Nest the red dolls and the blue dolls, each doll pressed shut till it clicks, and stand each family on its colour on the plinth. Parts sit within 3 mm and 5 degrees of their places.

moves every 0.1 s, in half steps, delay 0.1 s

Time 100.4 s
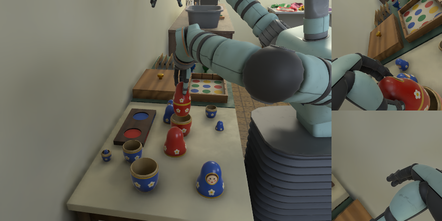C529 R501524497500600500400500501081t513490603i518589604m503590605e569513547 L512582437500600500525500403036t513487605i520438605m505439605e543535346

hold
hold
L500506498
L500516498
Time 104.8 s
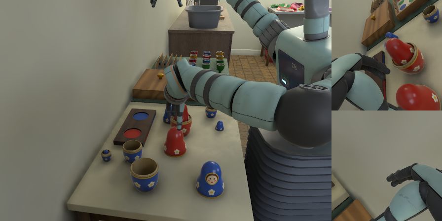C529 R501524497500600500400500501081t513490603i518589604m503590605e569513547 L505598412500600500525500403065t512500604i520422605m505421606e552545330

L502500500
hold
hold
L504520500
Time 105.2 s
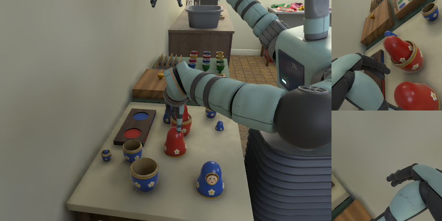C529 R501524497500600500400500501081t513490603i518589604m503590605e569513547 L505598412500600500525500403065t512500604i520422605m505421606e552546330

L504540500500500502500
L504546500
L504542500
L502530500
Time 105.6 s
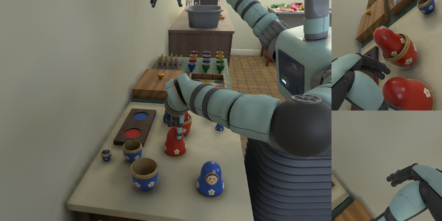C529 R501524497500600500400500501081t513490603i518589604m503590605e569513547 L506608412500600500525500403065t512500604i520422605m505421606e551550330

L502518498
L502506500
L502500500
hold
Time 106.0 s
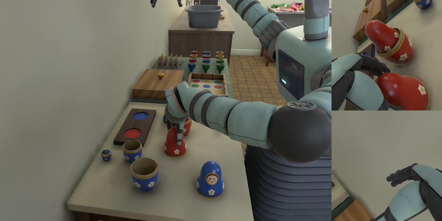C529 R501524497500600500400500501081t513490603i518589604m503590605e569513547 L505611412500600500525500403065t512500604i520422605m505421606e550552330

hold
Lt500497500i500503500m500502500
Lt500494500i500505500m500505500
Li500505500
Lt500495500i500505500m500505500
Lt500495500i500505500m500505500
Lt500495500i500505500m500505500
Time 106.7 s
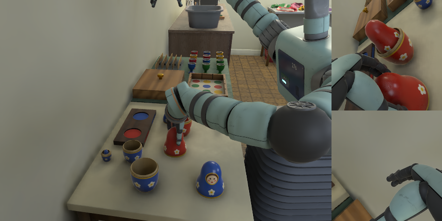C529 R501524497500600500400500501081t513490603i518589604m503590605e569513547 L505611412500600500525500403054t513494604i520428605m505427606e550552330

Lt500495500i500505500m500505500
Lt500501500i499500500m500505500
Lt500495500i499502500m500502499
Lt501485499i499506500m500505499
Lt502476497i499511499m500509498
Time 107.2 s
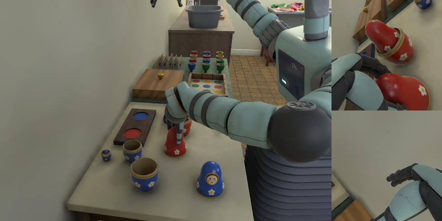C529 R501524497500600500400500501081t513490603i518589604m503590605e569513547 L505611412500600500525500403050t512493604i520430605m505431606e550552330

Lt502475496i499512499m500511498
L502494500i499513498m500512497
L502482500t501476495i499514498
L502464500
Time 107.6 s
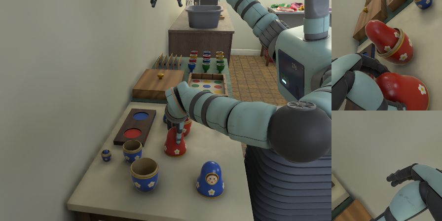C529 R501524497500600500400500501081t513490603i518589604m503590605e569513547 L505611412500600500525500403046t513490605i520431605m505431605e550552330

L502444500
L504426500
L503414504
L503408508e501456510
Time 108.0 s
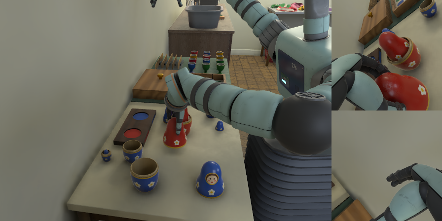C529 R501524497500600500400500501081t513490603i518589604m503590605e569513547 L506597412499600500525500403046t512490604i520431605m505432605e552545330

L507412523
L513420542
L518442563
L523464575
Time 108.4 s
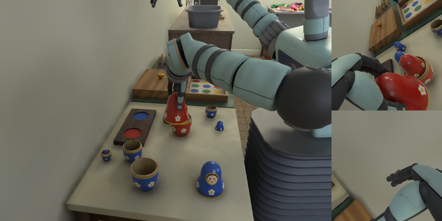C529 R501524497500600500400500501081t513490603i518589604m503590605e569513547 L507579419500600500525500403046t512490604i520431605m505432605e549536336

L521482573
L517494562
L513502542
L511506526
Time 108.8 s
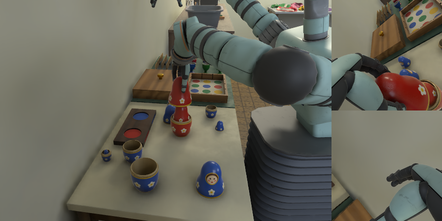C529 R501524498500600500400500501081t513490603i518589604m503590605e569513547 L511577434500600500525500403046t512490604i520431605m505432605e544534345

L507506511
L504504502
hold
hold
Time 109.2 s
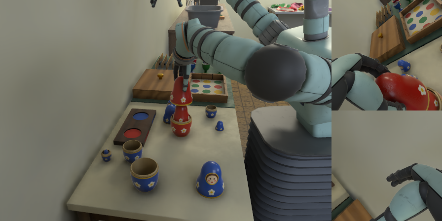C529 R501524497500600500400500501081t513490603i518589604m503590605e569513547 L512578437500600500525500403046t512490604i520431605m505432605e543534346

hold
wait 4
L502516498500500498500e496508503
L502538498499500496500e494516501
L502544498e492520503
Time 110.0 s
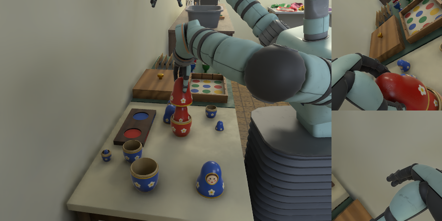C529 R501524497500600500400500501081t513490603i518589604m503590605e569513547 L512581436501600500525500403046t512490604i520431605m505432605e543535346

L502544498500500498500
L502544498
L502540500
L504528500
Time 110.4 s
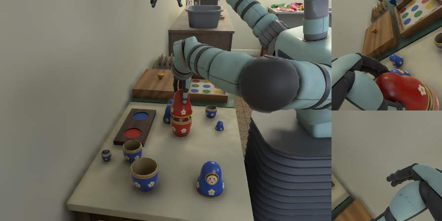C529 R501524497500600500400500501081t513490603i518589604m503590605e569513547 L512592436502600500525499403046t512490604i520431605m505432605e541540346

L504514499
L502506498
L502506498
L502510498
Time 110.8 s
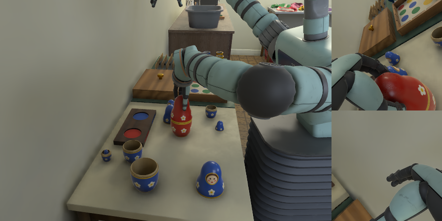C529 R501524498500600500400500501081t513490603i518589604m503590605e569513547 L512595436502600500525499403046t512490604i520432605m505432605e541542346

L502512498
hold
hold
L500490498
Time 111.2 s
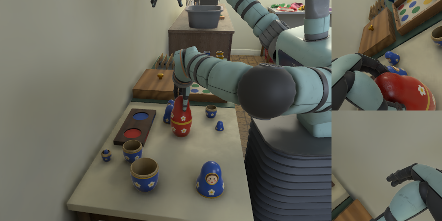C529 R501524498500600500400500501081t513490603i518589604m503590605e569513547 L512596437502600500525500403046t512491604i520432605m505432605e541542346

L496472498
L472454495
L446448493
L423458490
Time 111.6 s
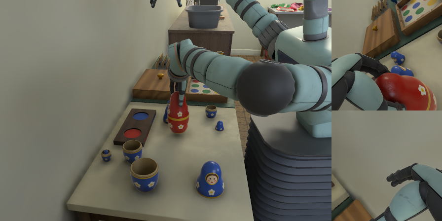C529 R501524497500600500400500501081t513490603i518589604m503590605e569513547 L505588435502600500525499403046t512491604i520432605m505432605e541540347

L402472490t503475495i499512498m500511498
L393484489
L395490489e472520563
L409496489e476514566
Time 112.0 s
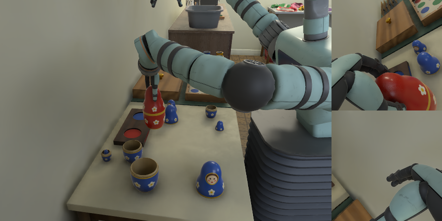C529 R501524497500600500400500501081t513490603i518589604m503590605e569513547 L482585433503600500524499403046t513490604i520431605m505432605e535544358

L429498491
L453502492
L470506494
L484504496
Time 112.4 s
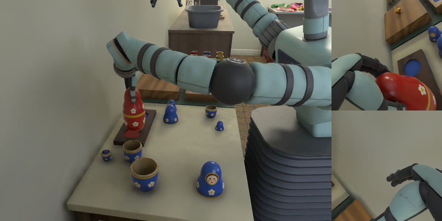C529 R501524498500600500400500501081t513490603i518589604m503590605e569513547 L470586432503600500524499403046t513490604i520431605m505432605e532547368

L496502500
hold
L502496498
hold
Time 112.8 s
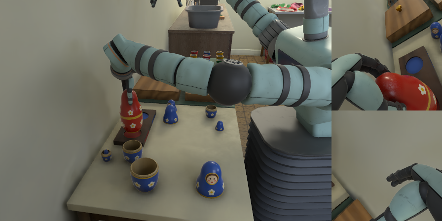C529 R501524498500600500400500501081t513490603i518589604m503590605e569513547 L469587432503600500525499403046t513490604i520431605m505432605e532547369

L504496499
hold
hold
L504508499500500504500
L506518501
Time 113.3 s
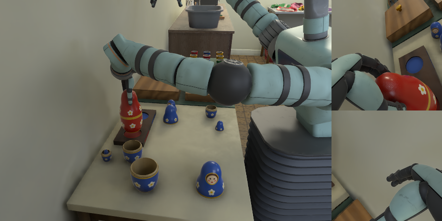C529 R501524498500600500400500501081t513490603i518589604m503590605e569513547 L469587432502600500525499403046t513490604i520431605m505432605e532547368

L504520500502500502500
L504518499
L504510499
L502504498
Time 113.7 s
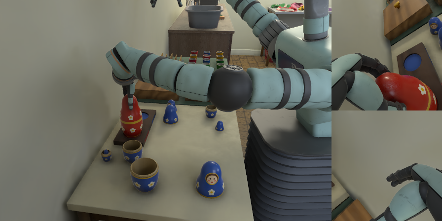C529 R501524498500600500400500501081t513490603i518589604m503590605e569513547 L469592432500600500525500403046t513490604i520431605m505432605e532550367

hold
L504498499
hold
hold
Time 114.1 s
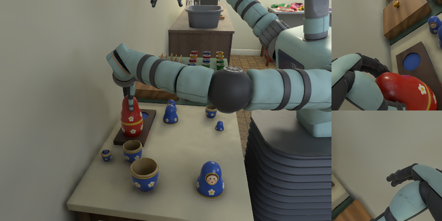C529 R501524498500600500400500501081t513490603i518589604m503590605e569513547 L469592432500600500525500403046t513490604i520431605m505432605e532551367

L502498498t501482497i500510499m500508498
Lt500494500i500503500m500503500
Lt500501500i500499500m500499500
Lt500501500i499499500m500499500
Lt500501500i500498500m500498500
Lt500502500i500498500m500498500
Lt500506500i500494500m500494500
Lt500508500i500491500m500491500
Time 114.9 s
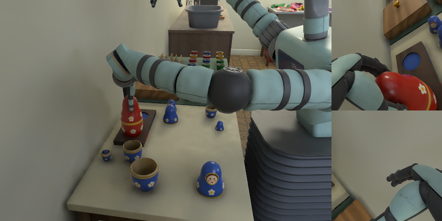C529 R501524498500600500400500501081t513490603i518589604m503590605e569513547 L469593432500600500525500403052t513493604i520428605m505429605e532551367

Li500494500m500494500
Lt500503500
hold
hold
L504478499t500494500i500506500m500505500
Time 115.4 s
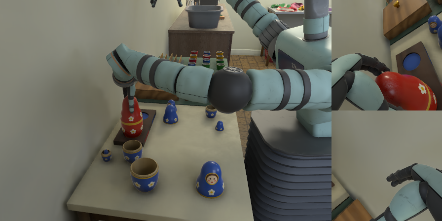C529 R501524498500600500400500501081t513490603i518589604m503590605e569513547 L469593432500600500525500403066t513500604i520421605m505422605e532551367

L506458501t500488500i500512500m500511500
L516442502500502500500t500488500i500513500m500512500
L532438502500504500500t500489500i500507500m500511500
L562466506500504502500t500492499i499504500m500504499e513474461
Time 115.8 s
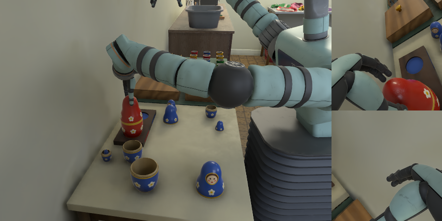C529 R501524498500600500400500501081t513490603i518589604m503590605e569513547 L470585432500600500524500403047t513491605i520431605m505431605e532547366

L592504509500506500500t500501500m500502500e519484442
L604526509500506498500t500501500i500501500m500501500
L603534511500506498500t501489498i500507499m500507498
L601538512500506498500t500498500i500502500m500501500
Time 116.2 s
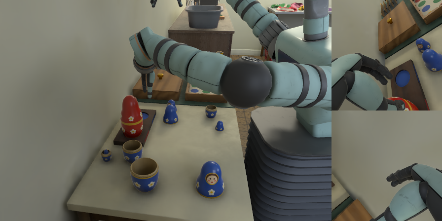C529 R501524497500600500400500501081t513490603i518589604m503590605e569513547 L490585435499600500520500402038t513487604i520435605m505436605e538542352

L601540512500506498500t500493500i500503500m500503500
L603538511500508500500t499504501i500498501m500498501
L603538511500508498500e510498481
L601538512500506498500i500499500
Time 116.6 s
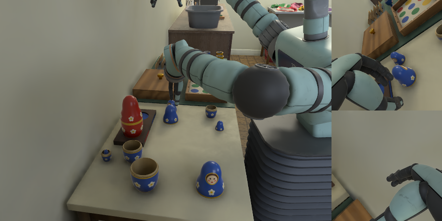C529 R501524498500600500400500501081t513490603i518589604m503590605e569513547 L509593437499600500516500401029t513481604i520438605m505439605e540543347

L601538512500506498500
L601540512500506498500
L597538512500506500500
L584536508500506500500
